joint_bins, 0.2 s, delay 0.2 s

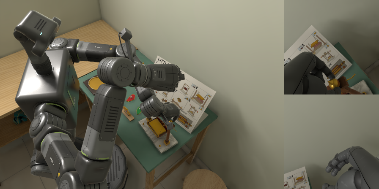R joints 125 57 -71 105 -91 82 -105, 440 -201 633, 29 50 -82, 95 -22 20, 22, tips 15 28 125, 24 65 126, 7 65 125, -10 40 66, -22 39 60. L joints 92 -14 -95 67 -124 96 -76, 507 -136 249, 3 2 -100, -91 -42 -4, 8, tips 17 -31 124, 15 -63 125, 7 -45 70, -10 -42 61, -22 -41 56. Torso joints 353. Base. Camera 297 -648 1110, 9 63 -77, 99 -13 0

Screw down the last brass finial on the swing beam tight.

128 128 128 128 128 128 128 58 128 128 128 128 128 128 128 128 128 128 128 128 128 128 128 128 128 128 128 128 128 128 0 127 126 128 129 128 128 128 128 128 128 128 128 128 128 128 128 128 128 128
